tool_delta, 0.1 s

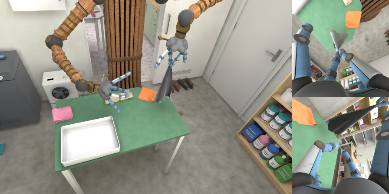R -62 788 809, 96 26 11, 19 -31 -93, 29, tips 0 -24 179, 146 0 158, 0 24 179, -146 0 158. L 219 578 901, -7 100 -1, -51 -3 86, 0, tips 0 6 182, 115 0 177, 0 -9 183, -115 0 177. Base. Camera 1860, 7 70 71, 100 -9 0

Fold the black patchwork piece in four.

R500500503508508505500i500500499m500500500r500500500 L518516496500499504500t500480488i500500500m500531481 B500500500
